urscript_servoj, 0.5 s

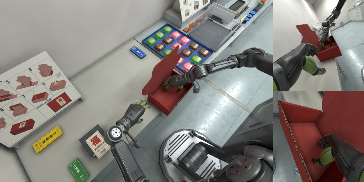R joints 51 36 -79 106 38 -53 31, 441 -47 797, 0 0 -100, 73 68 0, 57, tips 15 11 125, 21 83 125, 4 83 125, -12 83 121, -28 85 109. L joints 13 47 -10 94 112 -75 -64, 414 227 901, 0 -52 -86, -29 82 -49, 64, tips 15 -7 125, 21 -87 125, 4 -87 125, -13 -87 122, -27 -89 109. Torso joints 435. Base. Camera 249 422 1597, 37 -31 -87, -64 -77 0
servoj([0.8822, 0.6362, -1.3809, 1.8445, 0.6612, -0.9169, 0.5452]) # right
rq_move(103) # right
set_thumb([0.015, 0.011, 0.125]) # right
set_index([0.021, 0.083, 0.125]) # right
set_middle([0.004, 0.083, 0.125]) # right
set_ring([-0.012, 0.083, 0.121]) # right
set_little([-0.028, 0.085, 0.109]) # right
servoj([0.2295, 0.8189, -0.1671, 1.6365, 1.9537, -1.3110, -1.1213]) # left
rq_move(84) # left
set_thumb([0.015, -0.007, 0.125]) # left
set_index([0.021, -0.087, 0.125]) # left
set_middle([0.004, -0.087, 0.125]) # left
set_ring([-0.013, -0.087, 0.122]) # left
set_little([-0.027, -0.089, 0.109]) # left
set_torso([0.435])
set_base([0.000, 0.000, 0.0000])

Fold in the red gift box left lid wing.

servoj([0.8688, 0.6310, -1.3923, 1.8249, 0.6590, -0.9117, 0.5430]) # right
rq_move(95) # right
set_thumb([0.018, 0.010, 0.125]) # right
set_index([0.021, 0.082, 0.125]) # right
set_middle([0.003, 0.087, 0.126]) # right
servoj([0.2439, 0.7593, -0.1606, 1.5052, 2.0436, -1.2747, -0.9267]) # left
rq_move(83) # left
set_base([0.000, 0.000, 0.0002])
